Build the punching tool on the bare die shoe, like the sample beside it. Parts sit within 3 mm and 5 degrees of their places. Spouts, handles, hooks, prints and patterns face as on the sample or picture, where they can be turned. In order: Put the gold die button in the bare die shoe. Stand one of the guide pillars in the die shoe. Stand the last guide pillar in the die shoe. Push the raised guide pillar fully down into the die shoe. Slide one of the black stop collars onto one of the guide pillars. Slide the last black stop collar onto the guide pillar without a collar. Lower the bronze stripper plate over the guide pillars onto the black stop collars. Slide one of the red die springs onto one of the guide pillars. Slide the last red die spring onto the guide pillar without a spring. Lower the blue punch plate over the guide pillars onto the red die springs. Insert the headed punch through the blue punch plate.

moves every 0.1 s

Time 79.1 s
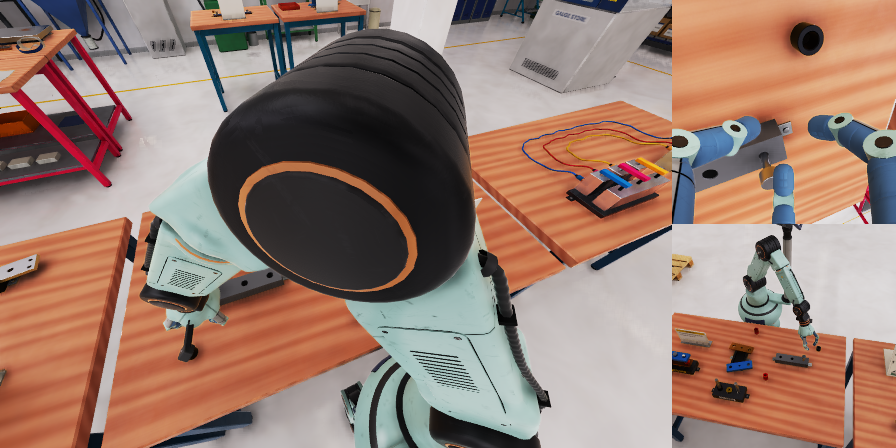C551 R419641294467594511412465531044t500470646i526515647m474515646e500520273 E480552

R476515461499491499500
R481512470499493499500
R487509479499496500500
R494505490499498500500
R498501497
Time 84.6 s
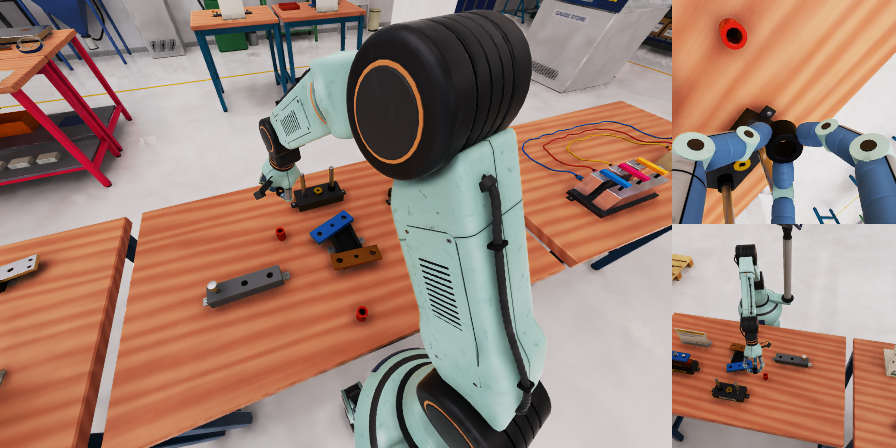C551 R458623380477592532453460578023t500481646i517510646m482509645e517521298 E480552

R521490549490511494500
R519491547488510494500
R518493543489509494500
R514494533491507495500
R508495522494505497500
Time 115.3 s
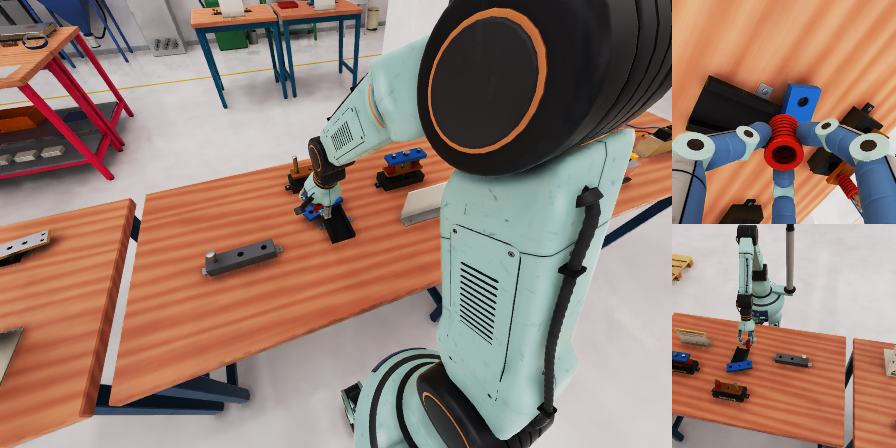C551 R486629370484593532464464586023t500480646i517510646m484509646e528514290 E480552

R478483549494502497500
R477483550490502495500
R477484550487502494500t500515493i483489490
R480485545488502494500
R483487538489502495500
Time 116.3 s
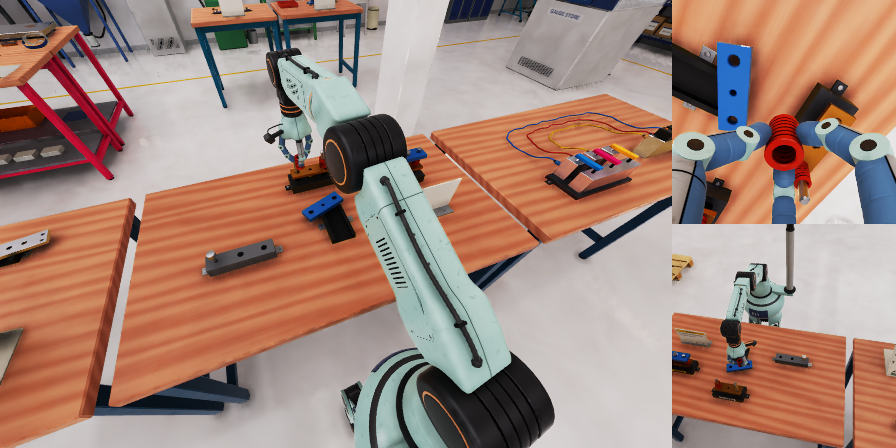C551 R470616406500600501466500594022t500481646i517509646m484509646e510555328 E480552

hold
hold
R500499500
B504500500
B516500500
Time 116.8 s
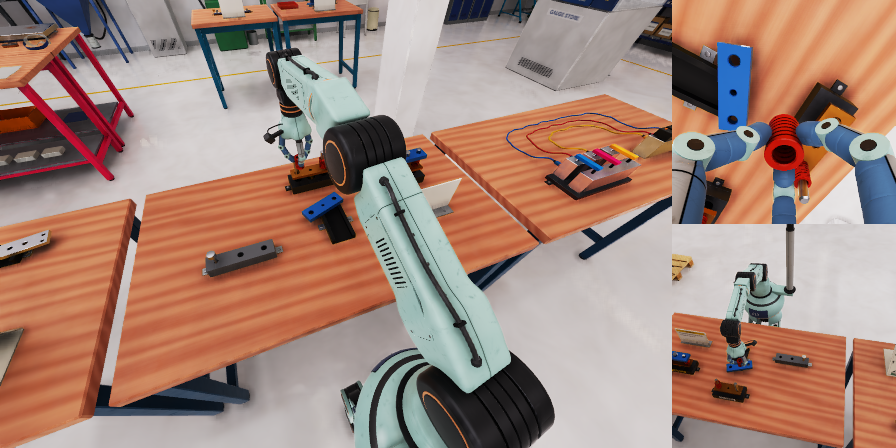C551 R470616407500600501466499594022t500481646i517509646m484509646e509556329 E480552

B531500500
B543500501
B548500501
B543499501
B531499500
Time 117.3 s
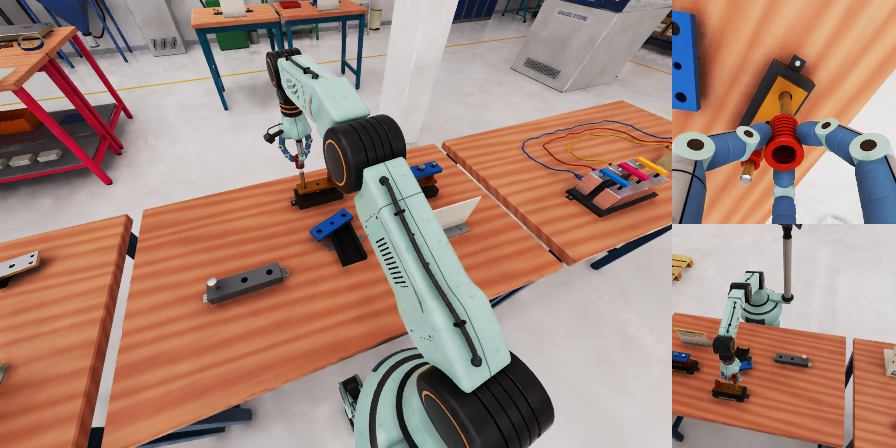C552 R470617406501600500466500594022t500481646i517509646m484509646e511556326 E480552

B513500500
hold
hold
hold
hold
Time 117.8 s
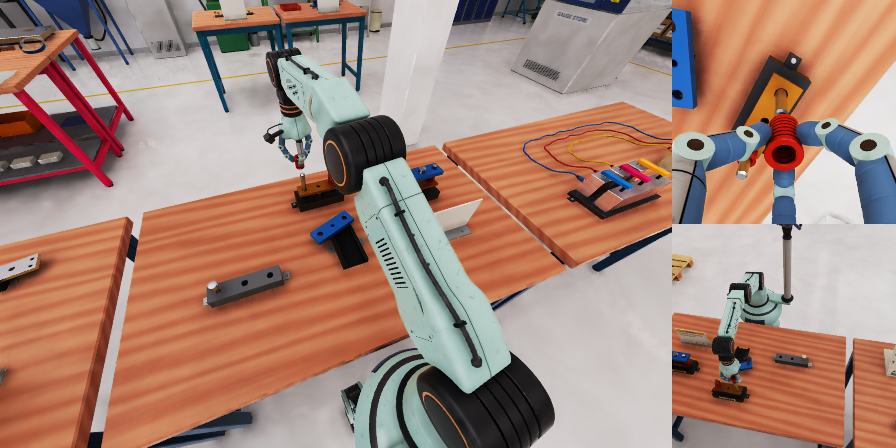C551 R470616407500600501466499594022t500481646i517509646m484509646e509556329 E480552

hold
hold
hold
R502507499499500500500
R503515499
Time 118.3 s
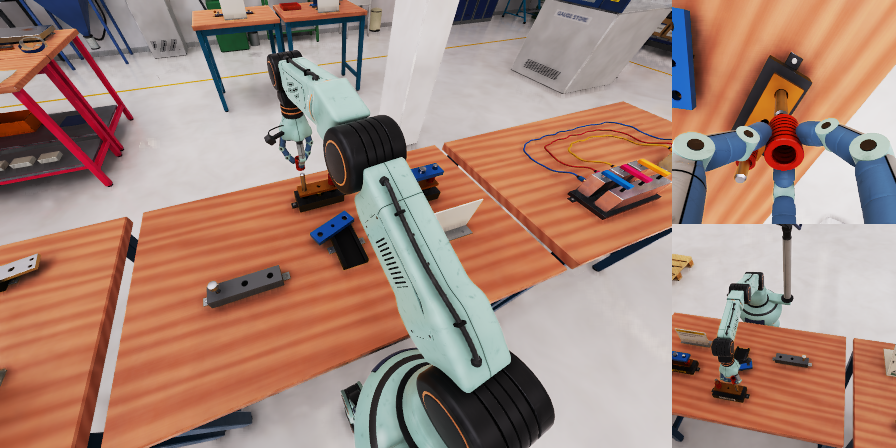C551 R470619406500600500466500594022t500481646i517509646m484509646e510556329 E480552

R502516499499500500500
R501514499
R501516499
R500519499
R500527499
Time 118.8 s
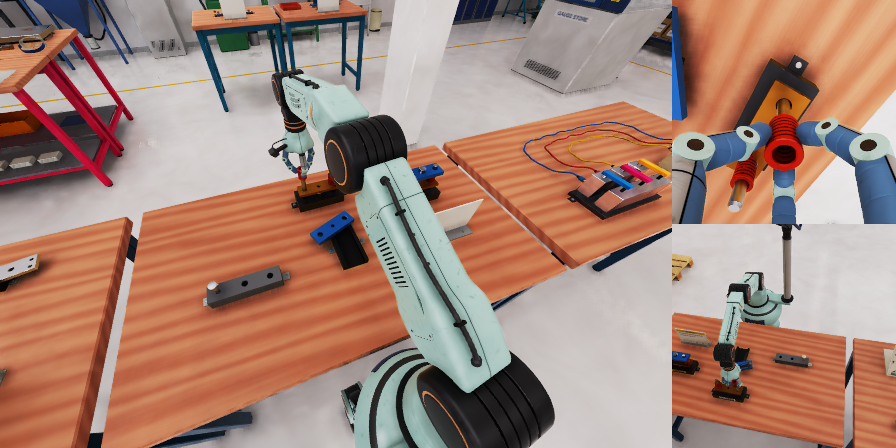C551 R471629406500600499466501594022t500481646i517509646m484509646e510556329 E480552

R500533499
R500530499
R500523499t500512495i486492493m514492493
R500512499t500504498i495497498m505497498
Rt500499500i501500500m499501500
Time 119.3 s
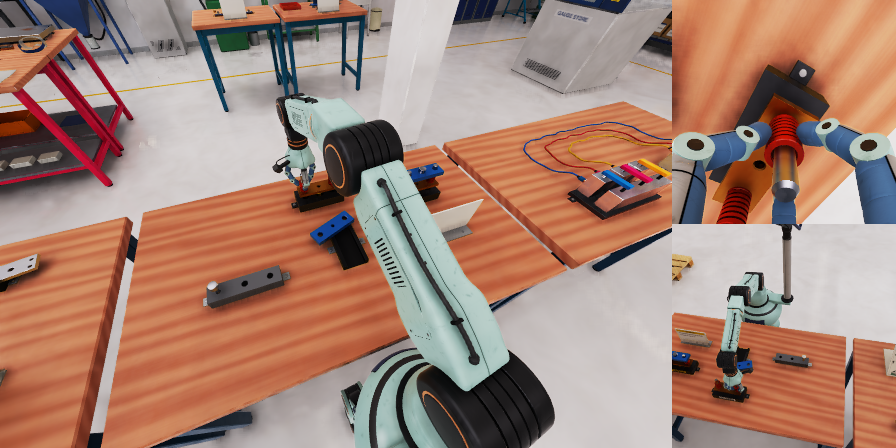C551 R471640405500600499466501594024t500480646i518510646m483510646e509559330 E480552

Rt500497500i503501500m498502500
R500500500t500495500i504502500m496502500
Rt500492500i507504500m493504500
hold
Ri503502500
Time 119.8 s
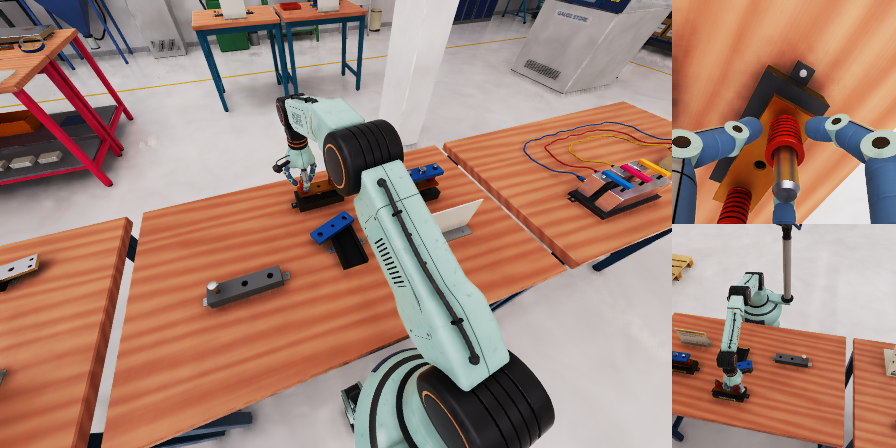C551 R471640405500600499466501594039t500472646i524513646m477514646e509558330 E480552

R500496500
R500486500
R500475500
R500465500
R503462496502499501500t500490500i509506500m491505500
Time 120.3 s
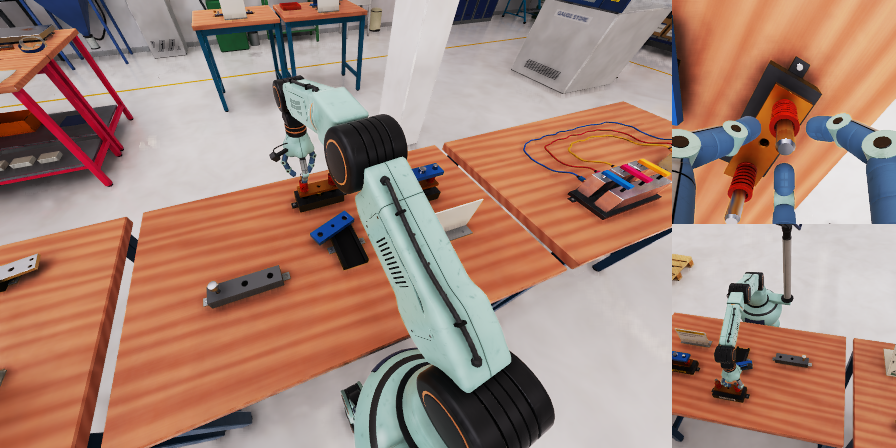C551 R471630405500600499466501594042t500471646i525514646m475515646e510556329 E480552

R510472485506495503500t500478500i519512500m481511500
R517487475509492504500t500468500i528517500m472516500
R521504469511490504500t500471500i528516500m472516500
R523517467511489504500t500480500
R524522466510489505500
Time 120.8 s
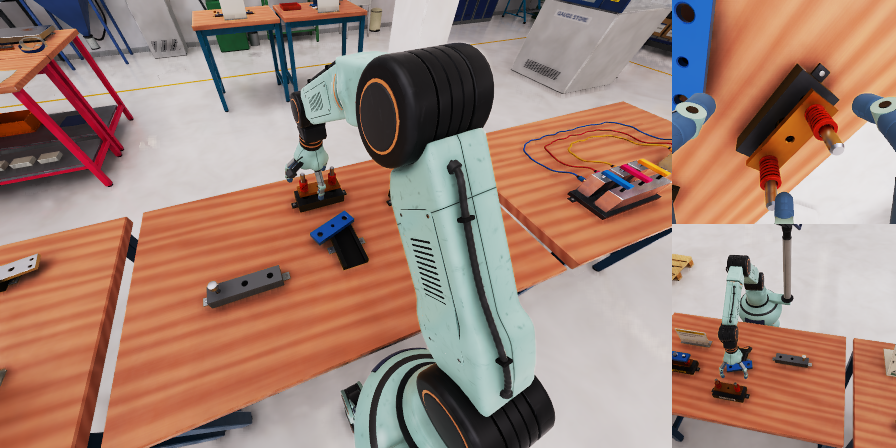C551 R481627391491598518451480585119t500432647i558534647m441534647e520529311 E480552

R525523465508489505500
R524522466507488505500
R521520470505490504500
R516514478504493503500
R510509487502496502500
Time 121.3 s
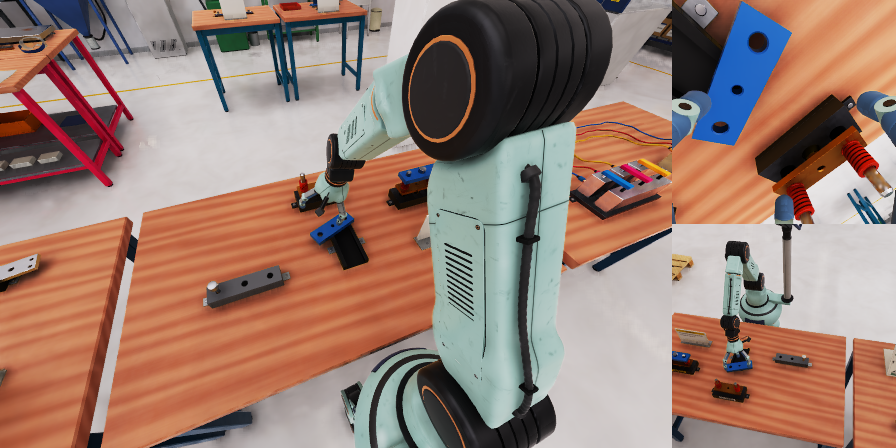C551 R491637376478594526440466572123t500430647i560535647m440535647e528519300 E480552

R504504495501498501500
R501502499
R500501500
hold
R500503500
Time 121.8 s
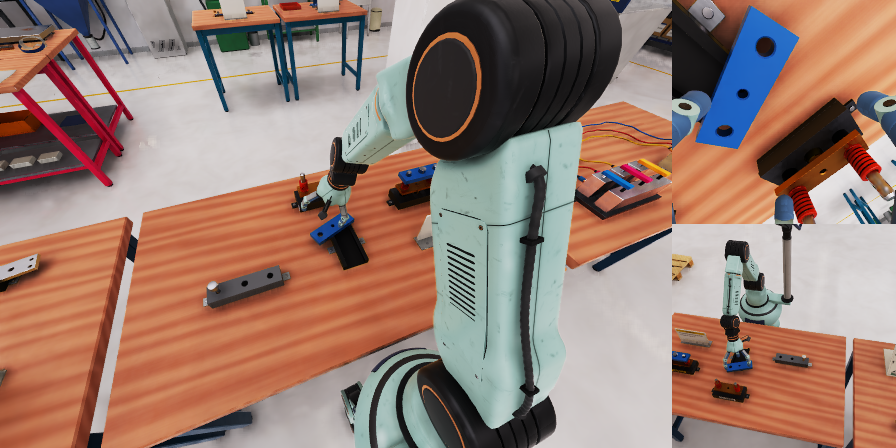C551 R492638376478594527439465571123t500430647i560535647m440535647e529519299 E480552

R500510500
R500517500
R500522501
R500524501
R500519500
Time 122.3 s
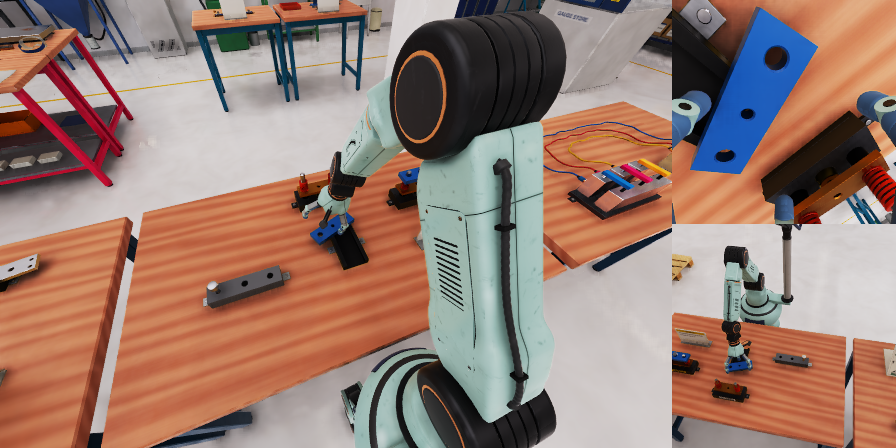C551 R492647376478594526439466572123t500430647i560535647m440535647e527523305 E480552

R500512500t500508500i496497500m504498500
R500506500
Ri496497500m504498500
Rt500501500i496498500m504498500
Rt500495500i489494500m510494500
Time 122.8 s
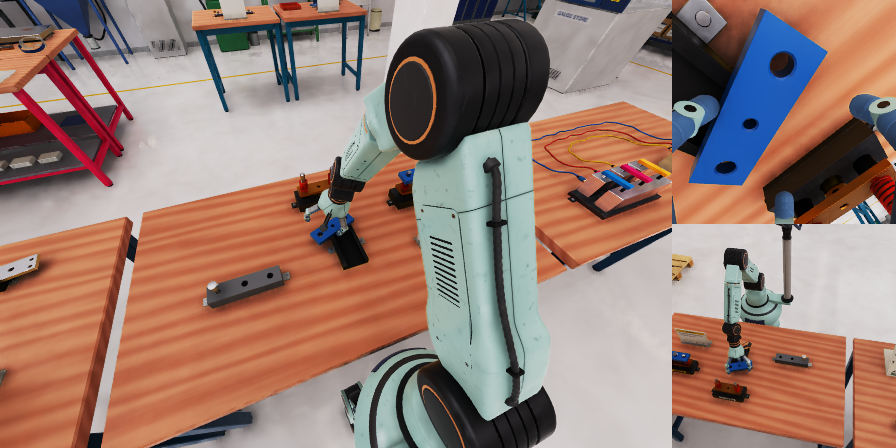C551 R492651376478594526439466571112t500437647i555532647m444533647e526524307 E480552

R500500500499500499500m510494500
R499501500498500498500i490494500m510494500
R499502501t500499500i490494500m510494500
R499502501498500498500i490494500m510494500
R499502501496500497500i490494500m510494500
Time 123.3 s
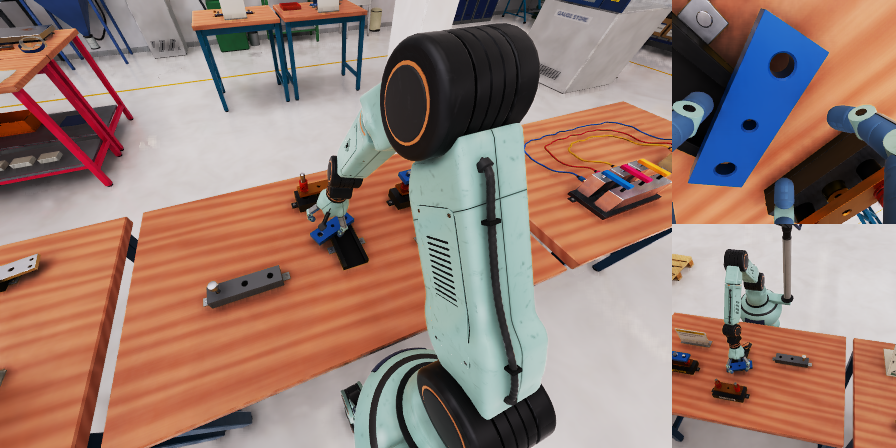C551 R491651376481595523438470573089t500432647i538522647m461523647e525525308 E480552

R498503501495500496500i489494500m510494500
R498504501494500496500i489494500m510494500
R498504502495500496500i489494500m511494500
R499504502495500495500i489494500m511494500
R499504501494500495500i489494500m511494500
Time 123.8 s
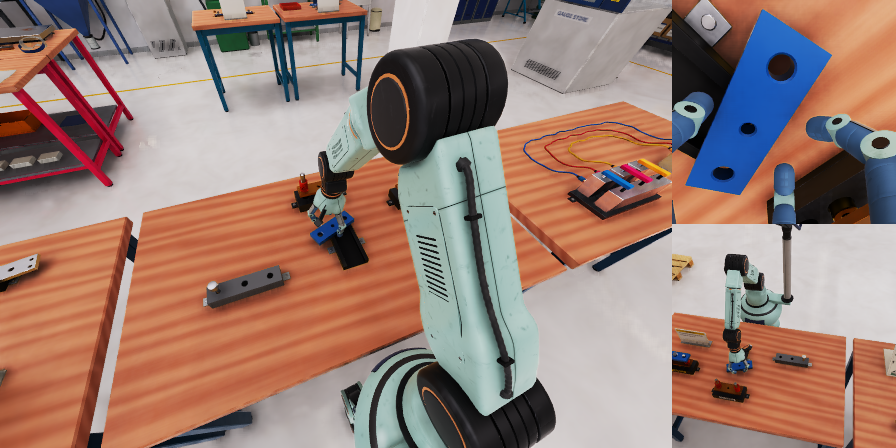C551 R491653376488598514436482575068t500432647i525514647m474515647e523529311 E480552

R499504501493500495500t500511500i497498499m503498499
R499505502494500495500t500522500i489494495m511493495
R499504502495500495500t500511500i496497500m505497500
R498503502495500496500t500502500i498499501m502499501
R498503502496500497500i500500502m500500502
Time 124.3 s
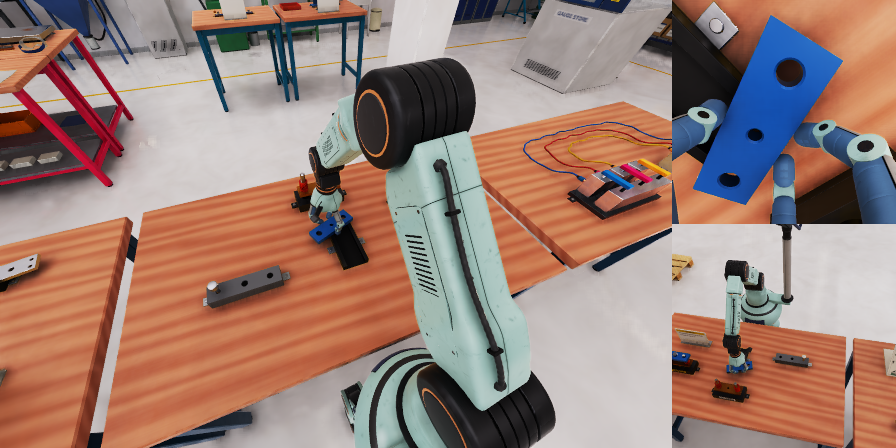C551 R491656377498600502435497576047t500443647i516509646m484510646e519534316 E480552

R499503501497500497500i497498501m503498501
hold
Ri496498500m504497500
Ri495497500m505497500
Ri495497500m505497500
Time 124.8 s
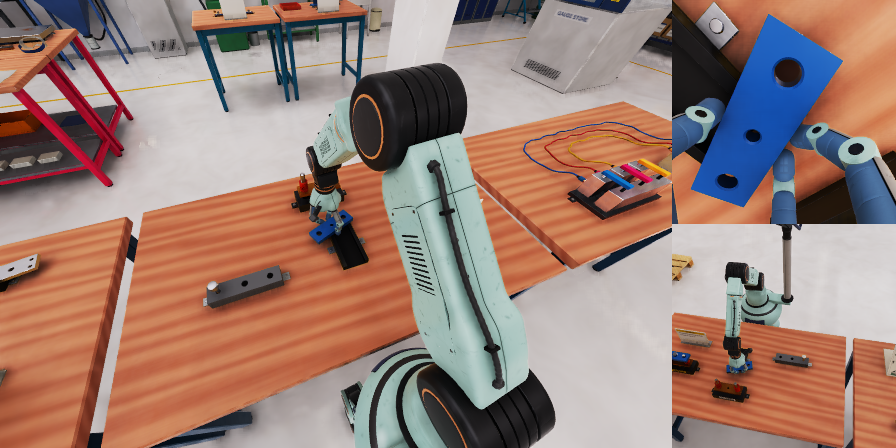C551 R491656377500600500435500576040t500442647i511506647m488507647e518535317 E480552

Ri495497500m505497500
Ri500500499m506497499
Rm506496499
Rt500513500i488492493m511493493
Rt500527497i474485481m523485480
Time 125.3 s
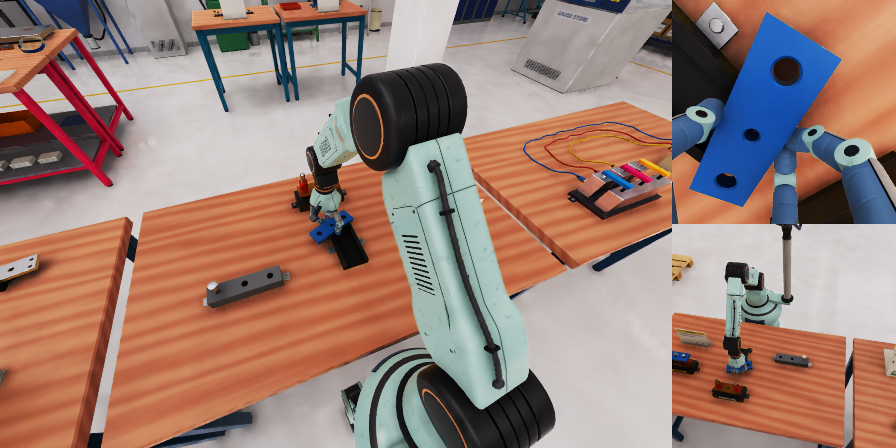C551 R491656377500600500435500576032t500443647i507504646m495504646e519535317 E480552

Rt500539492i465479468m532480466
Ri466480467m532480466
R500498500t500538491m533480466
R500497500
R500493500
R500487500i467479467
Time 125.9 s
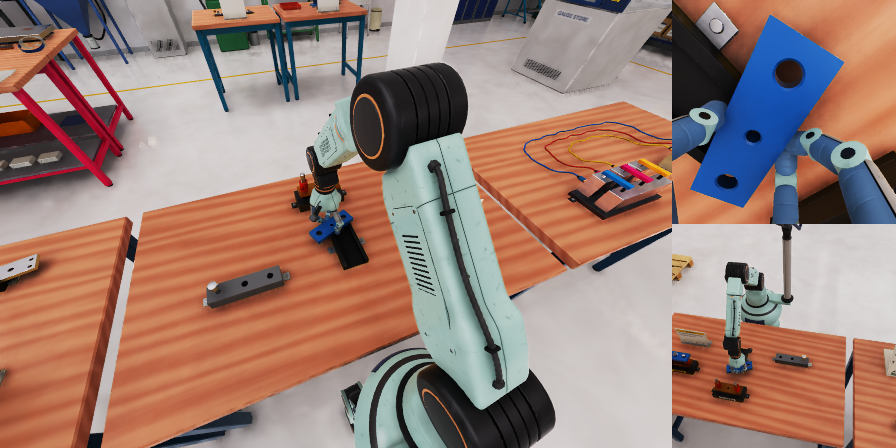C551 R491656377500600500435500576029t500445646i505505645m495505646e519535316 E480552

R500480500
R500473499
R500473499
R500479499
R500488500
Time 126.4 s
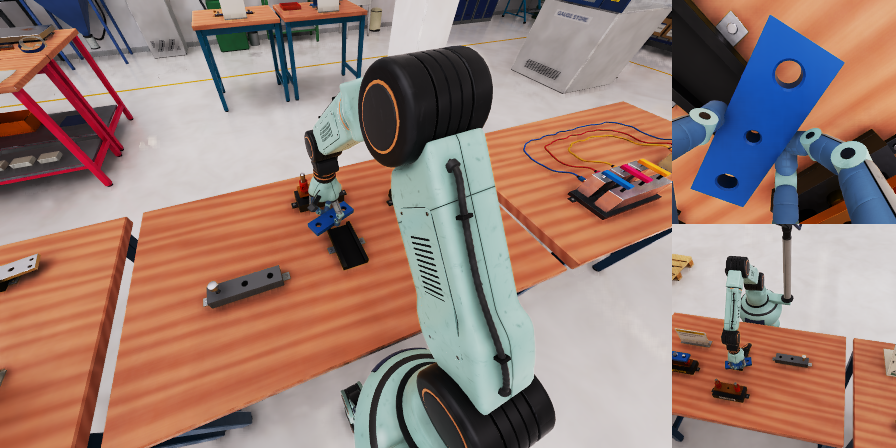C551 R491645377500600501435499576029t500445646i505505645m495505646e521530312 E480552

R500493500
hold
hold
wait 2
R501497499499500499500
hold
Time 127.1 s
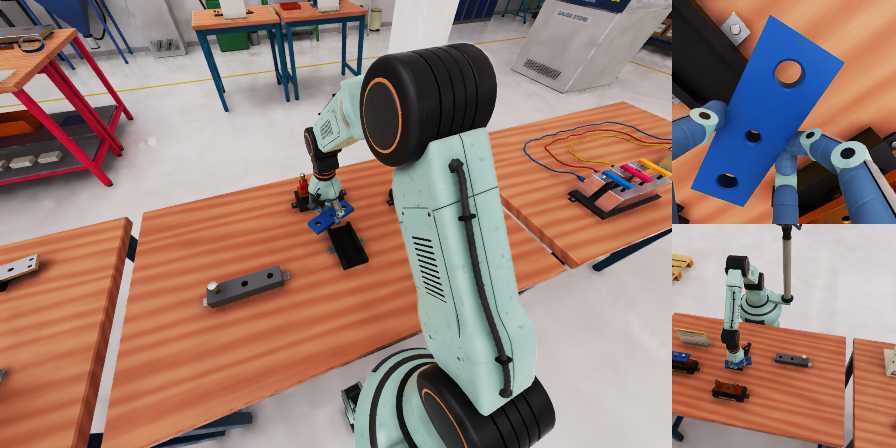C551 R491644376500600500435500576029t500445646i505505645m495505646e521530312 E480552

hold
R498491507502502501500
R496484516505504502500
R494476523507507503500
R493471529508509504500
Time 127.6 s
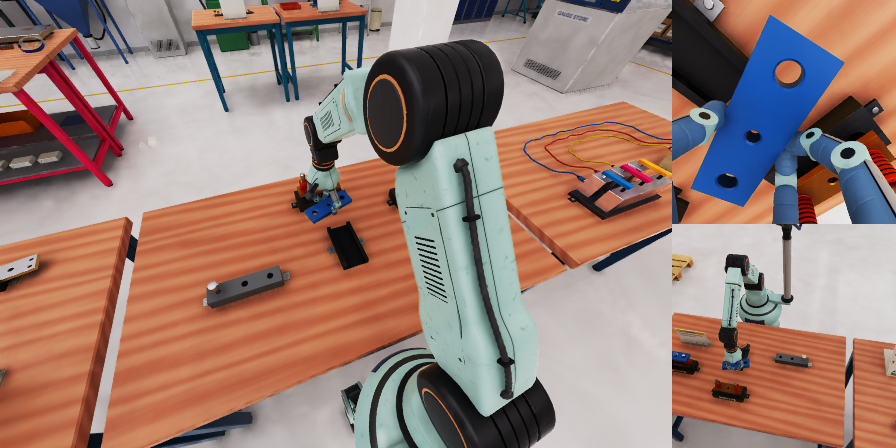C551 R489637385496600509442490581029t500445646i505505645m495505646e522529311 E480552

R492468533507509504500
R491468535505509503500
R489470537501510501500
R489474540498511499500
R490484538494510498500
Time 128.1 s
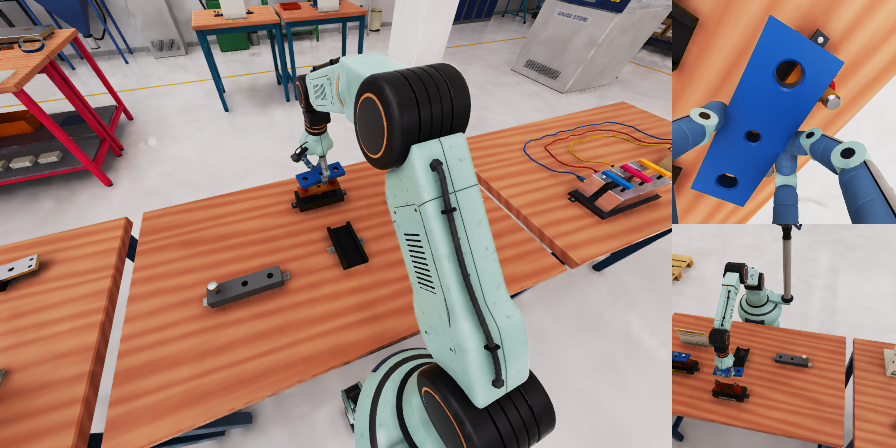C551 R483622405496599513458487590029t500445646i505505645m495505646e520536318 E480552

R491492535492509497500
R492495527493507497500
R495496517495505498500
R498495507498502499500
R500496501
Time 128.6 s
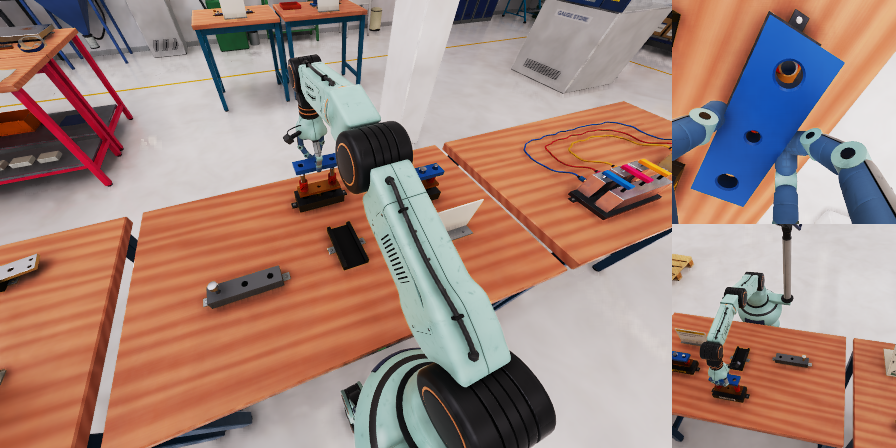C551 R481622415501600503467497594029t500445646i505505645m495505646e514561333 E480552

hold
hold
R501504500499501499500
R501510501
R501511501499501500500
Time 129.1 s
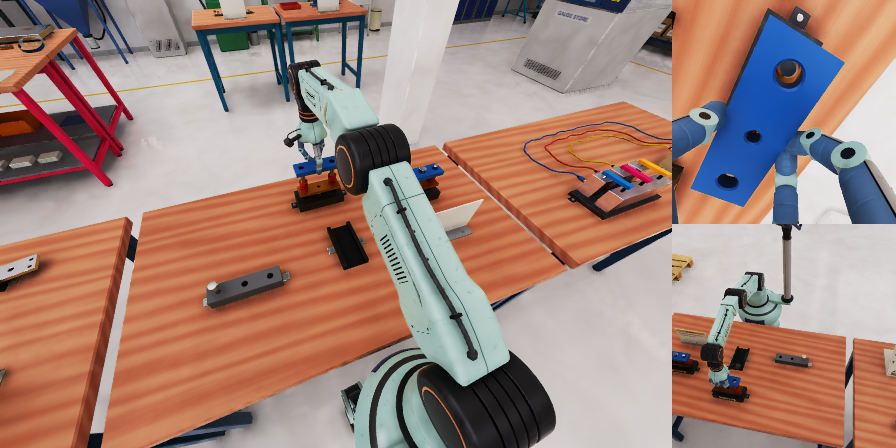C551 R481625416501600503468498595029t500445646i505505645m495505646e514562333 E480552

R501510500
R501512498499500500500
R500514498
R500514499t500537492
R500515499500500500500t500528495i473483477m526483476
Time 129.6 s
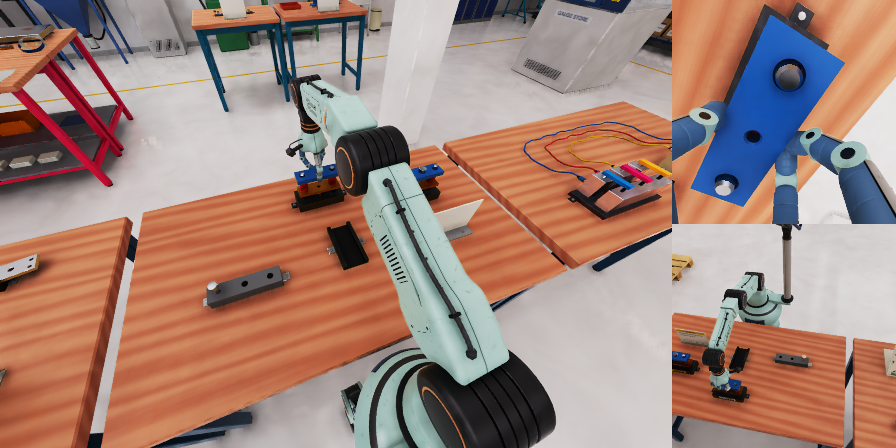C551 R481634416501600502468498595029t500445646i505505645m495505646e514563334 E480552

Rt500510500i490494494m510494494
Rt500499500i501500500m499500500
Rt500497500i503501500m498501500
Rt500495500i504502499m497502499
Rt500483500i524512501m476512500
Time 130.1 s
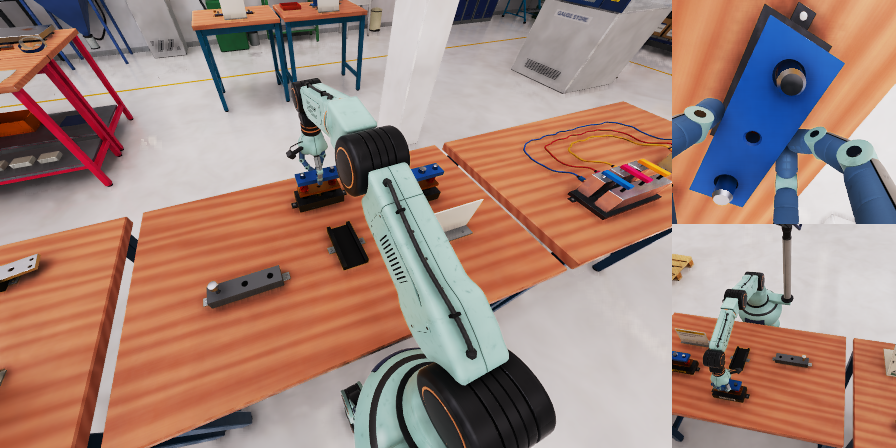C551 R481635415501600502468498595039t500440646i509507645m492507646e514563334 E480552

Rt500474499i545524500m452525498
R500500500t500480500i546525500m453525499
Rt500492500i530516499m470516499
Rt500502500m489506499
R500498500t500506500i503501499
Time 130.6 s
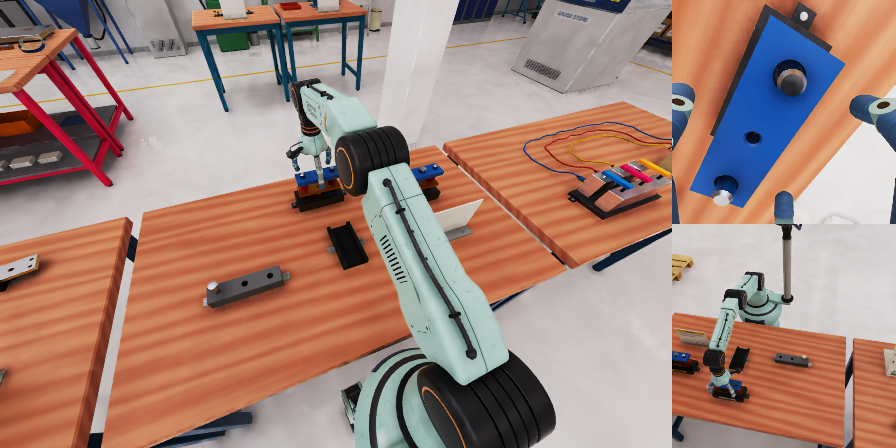C551 R481635415501600502468498595123t500420647i556532647m444532647e514563334 E480552

R500489500t500508500
R499478498t500509500
R492472488504500502500t500509500
R485472474508500504500t500509500
R480482461511500507500
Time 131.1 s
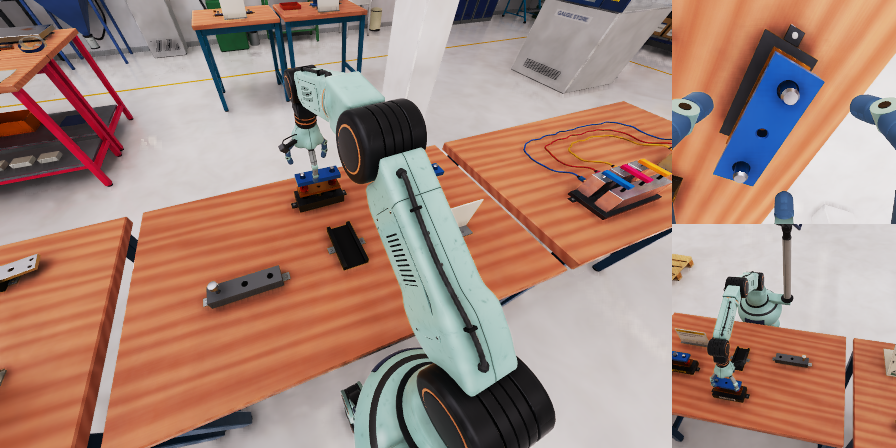C551 R476623408497599510468489594114t500434647i555532646m445532646e514549326 E480552

R475495454513499509500t500504500i495497500m505497500
R474502451513499509500t500510500i488493500m511494500
R474504451512500510500t500510500m511494500
R474505453510500510500t500509500i489494500m511494500
R473506453507499509500t500506500i489494500m511494500
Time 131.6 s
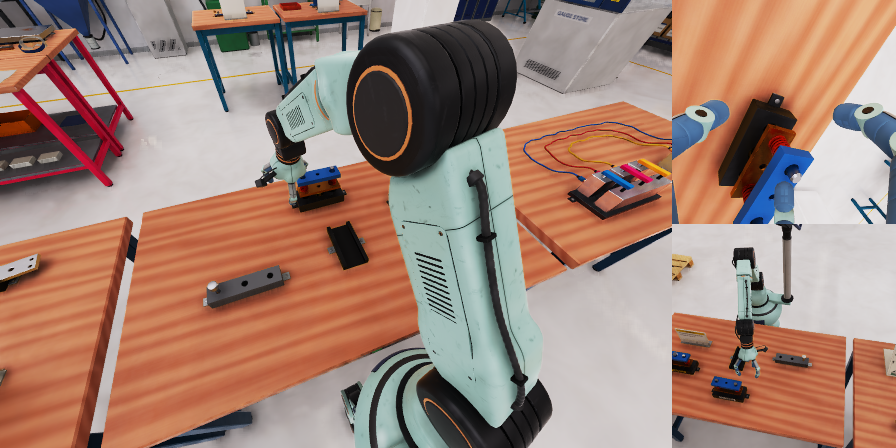C551 R461624383479592533472462588086t500446647i542525646m457525646e517523302 E480552

R474507454503498507500t500505500i489494500m510494500
R473507454500498505500t500506500i490494500m510494500
R472507455498499504500t500509500i490494500m510494500
R473506455497499504500t500512500i490494500m510494500
R473506454496498503500t500512500i495497500m509495500
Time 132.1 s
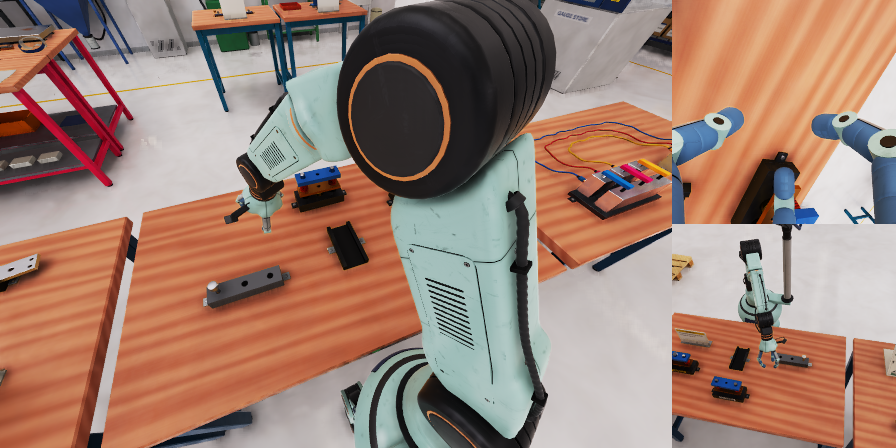C551 R445627357470590532474460588054t500459647i527516646m472516647e515518290 E480552

R473507455496498503500t500512500i496498500m504497500
R472506456496499503500t500512500i497498500m503498500
R472506454496499503500t500507498i490494497m509494497
R473506455495498502500t500503500i499499500m501499500
R473507456495498501500t500508498i492495497m509495497
